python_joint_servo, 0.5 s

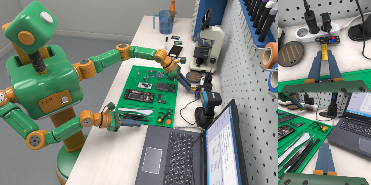R joints 59 -13 -70 80 -141 45 16, 374 272 792, 31 84 -44, 94 -35 0, 0. L joints 100 105 -91 78 -106 55 17, 322 617 797, 52 46 -72, 66 -75 0, 17. Torso joints 587. Camera 833 9 1514, -61 36 -70, 54 84 -3
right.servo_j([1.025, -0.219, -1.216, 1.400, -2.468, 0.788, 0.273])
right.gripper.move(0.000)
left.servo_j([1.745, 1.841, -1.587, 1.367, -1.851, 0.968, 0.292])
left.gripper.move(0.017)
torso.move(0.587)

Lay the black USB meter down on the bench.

right.servo_j([1.025, -0.218, -1.215, 1.401, -2.467, 0.788, 0.273])
left.servo_j([1.743, 1.821, -1.581, 1.232, -1.799, 0.947, 0.194])
left.gripper.move(0.000)
